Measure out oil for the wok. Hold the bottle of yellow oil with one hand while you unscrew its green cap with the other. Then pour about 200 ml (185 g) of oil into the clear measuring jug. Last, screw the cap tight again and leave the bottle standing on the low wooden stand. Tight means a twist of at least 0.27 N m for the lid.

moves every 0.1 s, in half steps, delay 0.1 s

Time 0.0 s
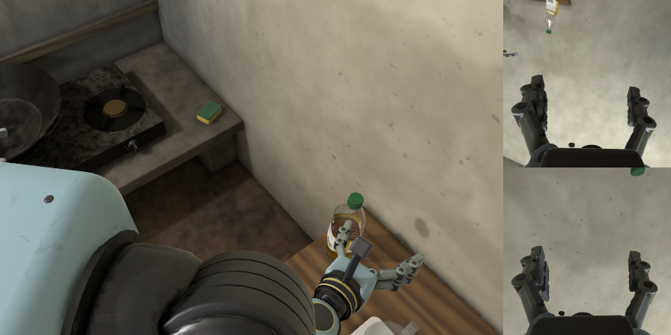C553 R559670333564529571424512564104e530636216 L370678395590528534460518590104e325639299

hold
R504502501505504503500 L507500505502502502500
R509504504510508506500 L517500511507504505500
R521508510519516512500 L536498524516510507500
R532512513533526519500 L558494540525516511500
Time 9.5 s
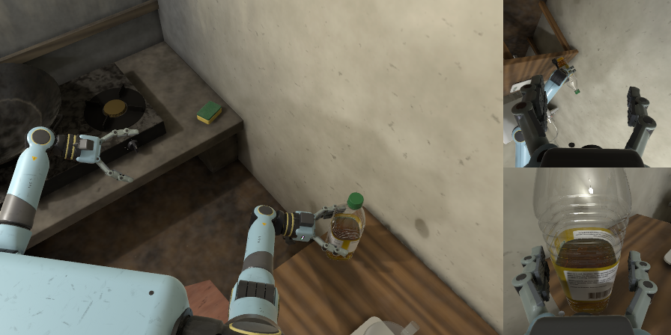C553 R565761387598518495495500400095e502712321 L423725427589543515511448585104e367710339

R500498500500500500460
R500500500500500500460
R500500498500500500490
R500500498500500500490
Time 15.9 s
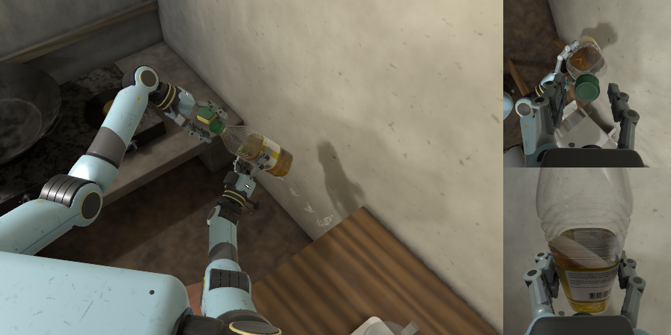C553 R506740442542478588564439454076e488708325 L477711441571571504564434539060e412680363

L500498498500500500460
L500498498500500500460
L500498498502500500460
L500498498502500500460
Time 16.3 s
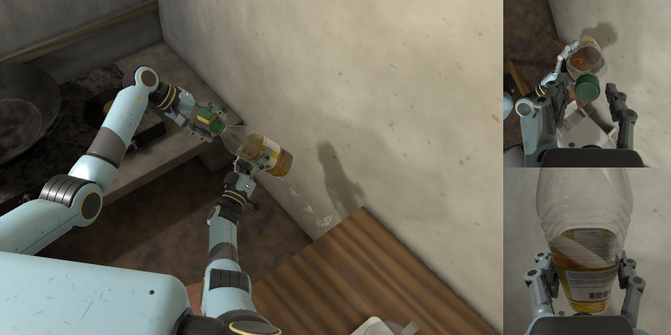C553 R506740442542478588564438454076e488708325 L477711441571571504564433538042e412680363

L500498498500500500460
L500498500500500500490
L500498498500500500490
L500498498500500500490
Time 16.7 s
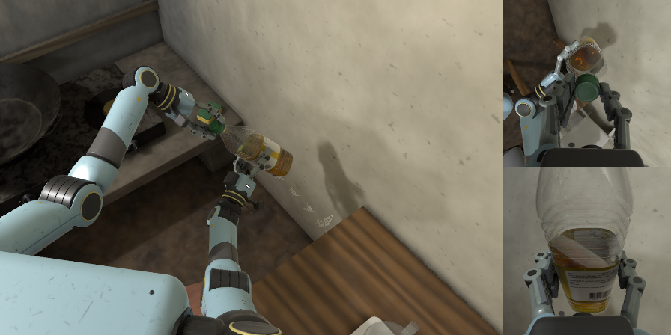C553 R506740442542478588564438454076e488708325 L477711441571571504564433538035e412680363

hold
hold
L500498498485486499500
L500498498471470498500
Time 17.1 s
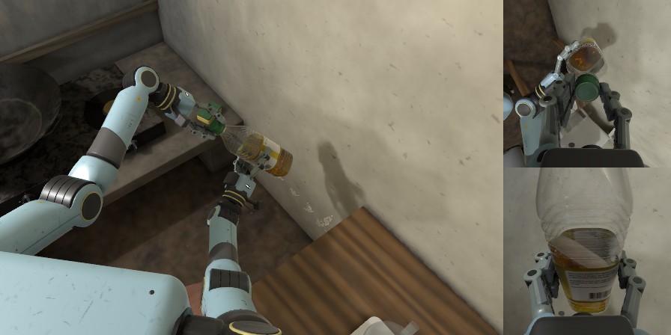C553 R506740442542479588564438455076e489709325 L477711441571571504563435543035e412680363

L500496498452452497500
R502494498503506497500 L498496498437438496500
L498496498429430496500
L498496498423424497500
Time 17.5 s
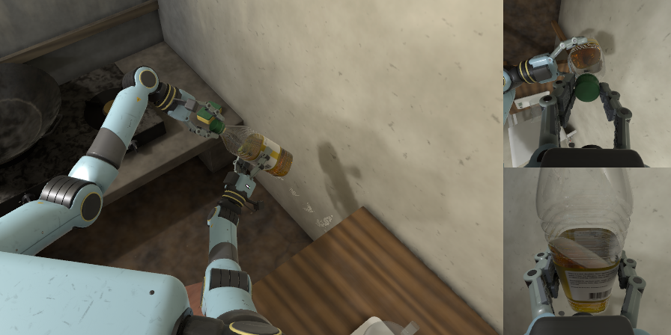C553 R506740442543477588564439453076e489708326 L477711441571570504538456581035e412681363

L498496498421422497500
L498496498421422497500
L497498497421422497500
L497498497421424496500
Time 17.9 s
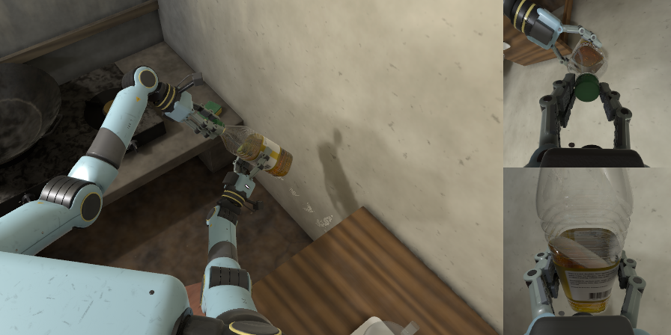C553 R506740442543477587564439453076e488708326 L477711441571570505475519595035e412681363

L499496496419424496500
L499496496419424496500
L499496494419424496500
R500496500 L499496494421424496500
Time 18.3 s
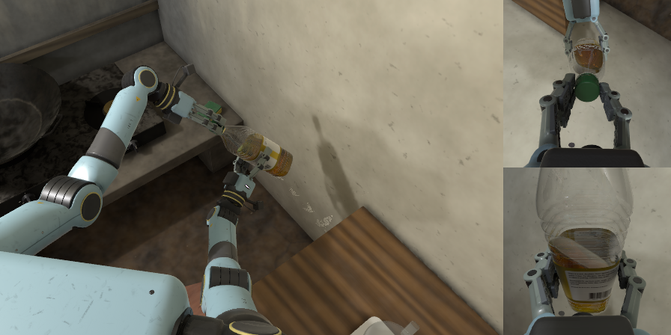C553 R506739442543477587564439453076e489708326 L477711441571570505434563540035e412681363

L499496496421424496500
L499496496419424496500
L499496496419422496500
L499496496421422496500
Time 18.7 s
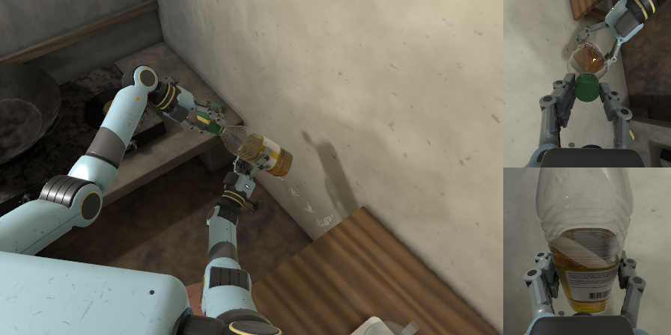C553 R506739442543477587564439453076e489708326 L476711441571571505437566459035e412680363

L499496496421422496500
L499496496421422496500
L499494496421424496500
L499494496421424496500
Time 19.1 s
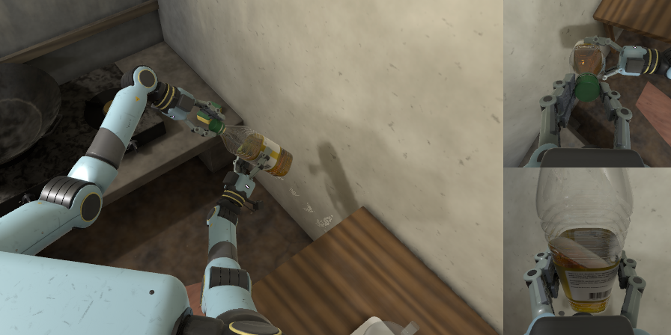C553 R506739442543477587564439453076e488708326 L476711441571571505475532409035e412681363

L499494496421424496500
L499496496423424495500
L499494496429430496500
L497492497439442495500
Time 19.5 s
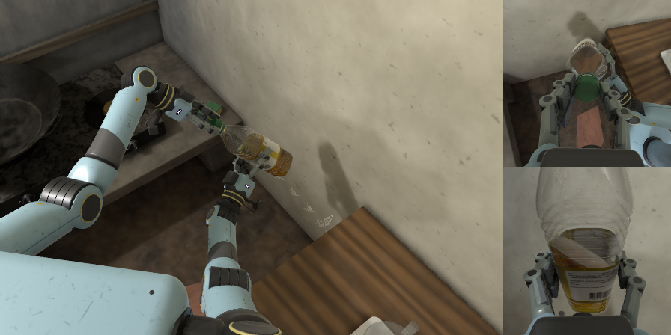C553 R506740442543478587564439453076e488708326 L476710441571571505536470412035e412681362

L493490497465468498500
L491490498487490499500
hold
hold
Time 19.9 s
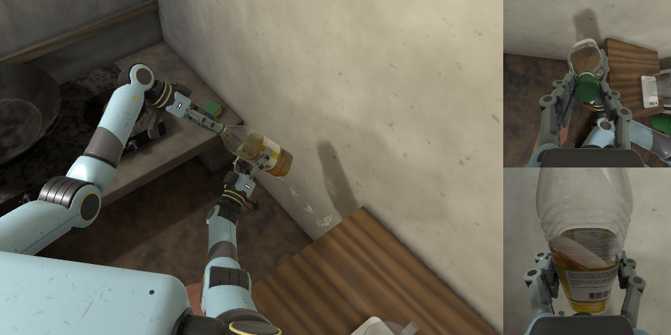C553 R506740442543478587564439453076e488708326 L475709441571570504548456424035e411681363

L500498498
hold
hold
R506500499 L498494498
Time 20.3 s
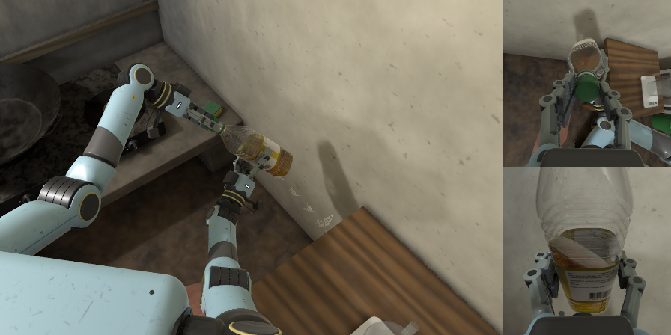C553 R506740442543478587564439453076e488708326 L475709441571570504548456424035e411681363

R512506499 L496492499
R523514495502502500500 L491490498
R532520489505502505500 L489490498
R540520477509506512500 L491490498
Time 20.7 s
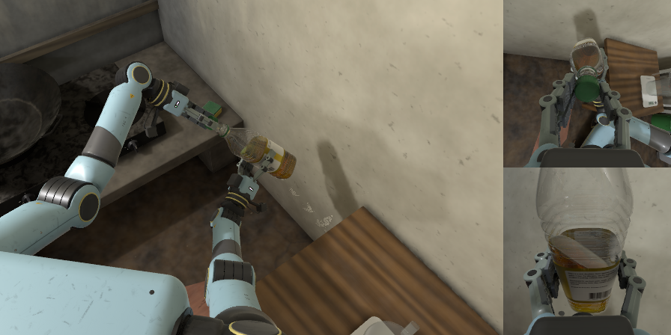C553 R509743441544477587564440452076e491706329 L474707441571570504548456424035e411681363

R545518465511510520500 L493492497
R547516454514514526500
R548512448516516527500
R547510446517516529500
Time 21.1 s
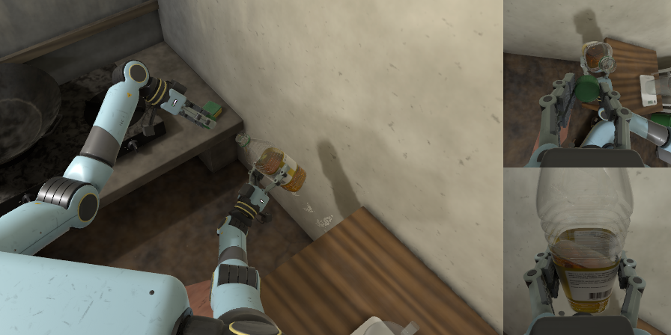C553 R519747433555479581568455442076e493707328 L473706440571570504548456424035e410682363

R546510442517514529500
R546510442519516529500
R547510444518516527500
R547510446518516527500
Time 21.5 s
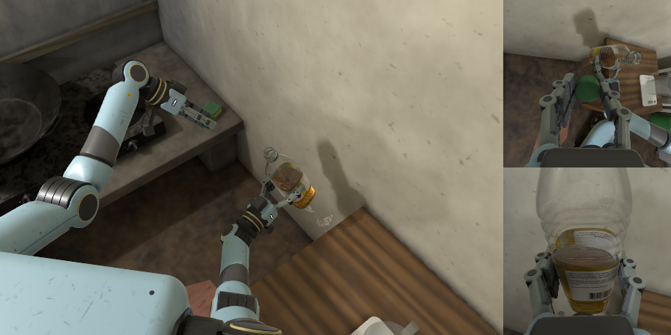C553 R531751420569484570568482429076e492716314 L473706440571570504548456424035e410682363

R547510444519516529500
R545510445517516529500
R545512445517514529500
R542508441519514529500
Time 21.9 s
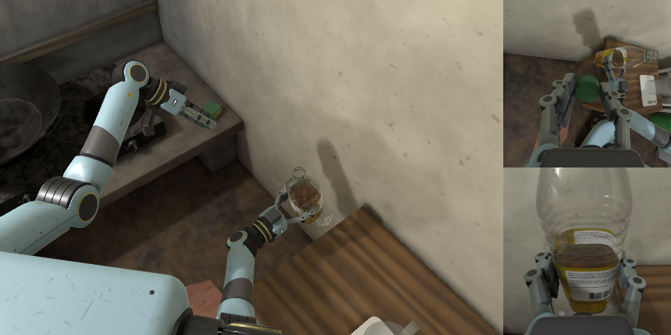C553 R541755408580494560561506421076e493720304 L473706440571570504548456424035e410682363

R536502434519516529500
R527496428517516529500
R521490421516516527500
R518486416518516527500
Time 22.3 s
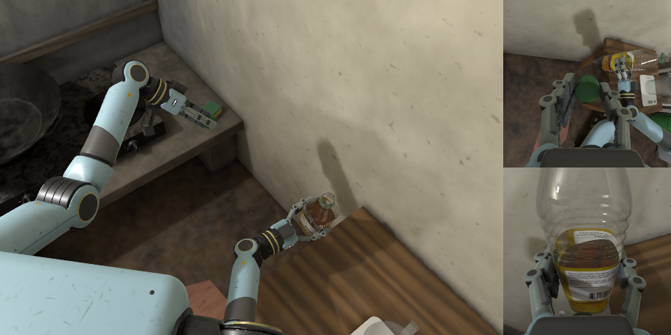C553 R548755395585505552549526417076e493723294 L473706440571570504548456424035e410682363

R515484414519516529500
R515484414517516529500
R515482414516516527500
R513484415518516527500
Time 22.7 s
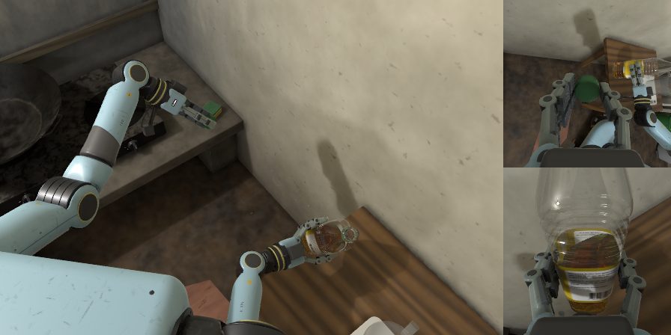C553 R552752374588521542528548417076e490724273 L473706440571570504548456424035e410682363

R513484415518518527500
R515484414516518527500
R515484414517516529500
R514486417517516529500
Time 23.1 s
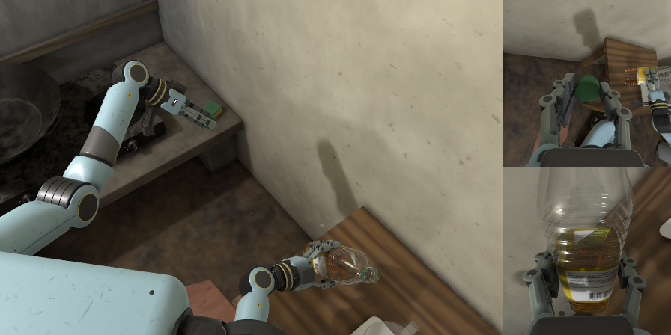C553 R555750356586537535506562422076e493723257 L473706440571570504548456424035e410682363

R513484423518516527500
R509484440520512524500
R502484463522508524500
R495484487525506521500
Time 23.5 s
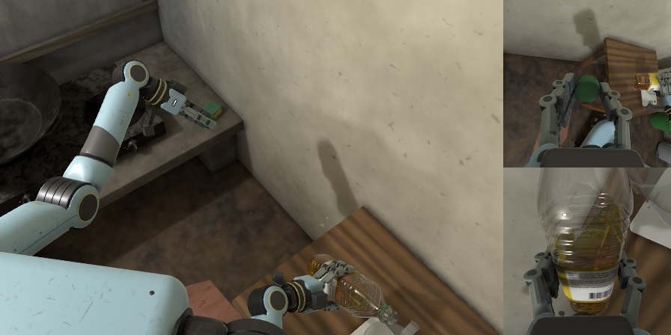C553 R557747343581548534488570430076e498720247 L473706440571570504548456424035e410682363

R491484506529502518500
R489482515529500518500
R489480515528500516500
R491482514528500514500
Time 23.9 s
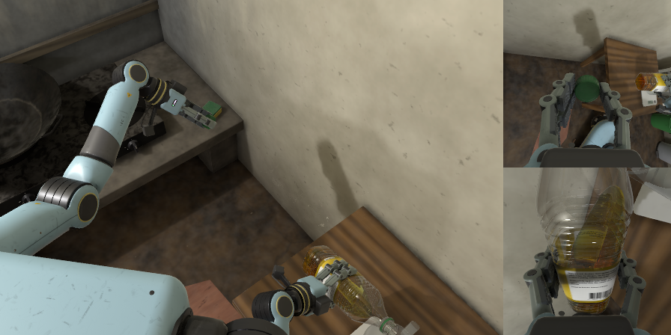C553 R554744345574551544474581448076e504718241 L473706440571570504548456424035e410682363

R492484510524500513500
R495486505516500509500
R497490503510500506500
R498492502505498503500
